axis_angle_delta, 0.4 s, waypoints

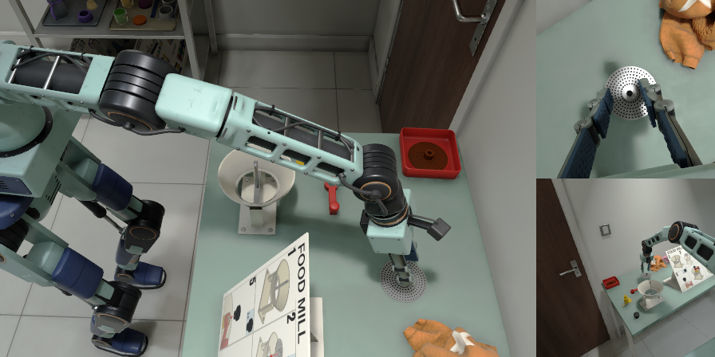R 810 -122 64, 38 -5 -92, -15 -99 -1, 40. Camera 614 -530 888, -9 57 -82, 99 14 -2

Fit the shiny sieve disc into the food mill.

position: -0.3 -0.3 -3.5
